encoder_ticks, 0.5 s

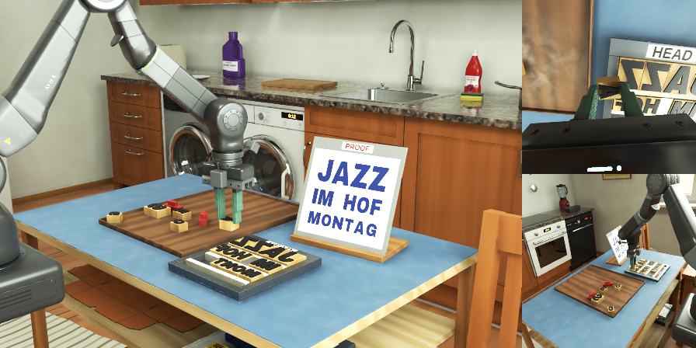R joints 16 45 85 0 49 -28, 534 -206 82, 0 0 -100, 19 -98 0, 33. Torso joints 462. Base. Camera -381 -1232 530, 68 69 -25, 71 -71 -1
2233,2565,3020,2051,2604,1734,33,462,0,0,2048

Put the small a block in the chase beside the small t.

2297,2536,3103,2049,2553,1213,28,462,0,0,2048
